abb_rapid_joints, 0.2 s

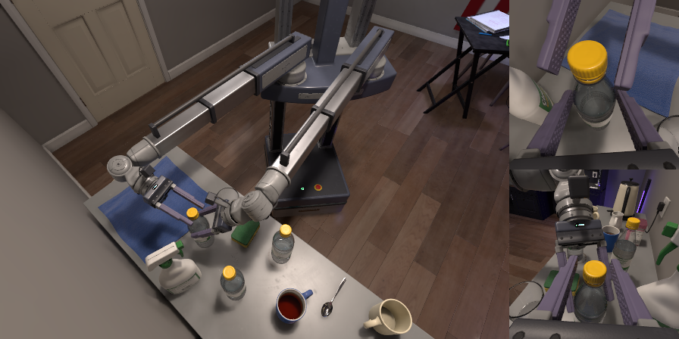R joints 47 187 187 70 -105 85, 696 -544 213, 49 81 -33, 86 -52 0, 47. L joints -39 229 238 46 -69 109, 693 -549 136, -15 -75 -65, -98 19 0, 60. Torso joints 602. Camera 1027 -389 868, -58 3 -81, 8 100 -2
T_ROB_R: MoveAbsJ [46.9,186.8,186.8,70.2,-104.7,84.6], vmax, fine, tool0;
T_ROB_R: g_MoveTo 46.5;
T_ROB_L: MoveAbsJ [-38.6,228.9,237.7,46.1,-69.4,108.9], vmax, fine, tool0;
T_ROB_L: g_MoveTo 60.1;
Set_torso [602.3];

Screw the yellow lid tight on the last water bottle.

T_ROB_R: MoveAbsJ [46.1,202.3,202.4,69.4,-112.0,81.8], vmax, fine, tool0;
T_ROB_L: MoveAbsJ [-38.6,228.7,237.6,46.2,-69.3,108.8], vmax, fine, tool0;
T_ROB_L: g_MoveTo 50.6;
